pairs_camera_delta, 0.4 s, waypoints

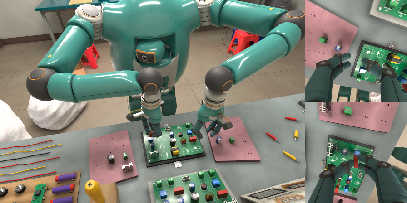R -1 111 656, 3 72 69, -48 -60 64, 6, tips 0 -12 144, 12 11 146, -12 11 146. L 189 114 640, 5 74 67, -91 30 -27, 25, tips 0 22 146, 12 -21 147, -12 -20 146. Base. Camera 594, -4 -74 -67

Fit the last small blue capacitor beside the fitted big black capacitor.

R: position x=+35 y=+6 z=+16 rotation rx=+0.7 ry=+13.0 rz=+12.3 grip=-6 thumb thumb_x=+0 thumb_y=+15 thumb_z=-7 index index_x=+0 index_y=-11 index_z=-4 middle middle_x=+0 middle_y=-12 middle_z=-5 | L: position x=+55 y=-1 z=+5 rotation rx=-0.4 ry=-4.7 rz=-4.0 grip=+1 thumb thumb_x=+0 thumb_y=+0 thumb_z=+0 index index_x=+0 index_y=+0 index_z=+0 middle middle_x=+0 middle_y=+0 middle_z=+0
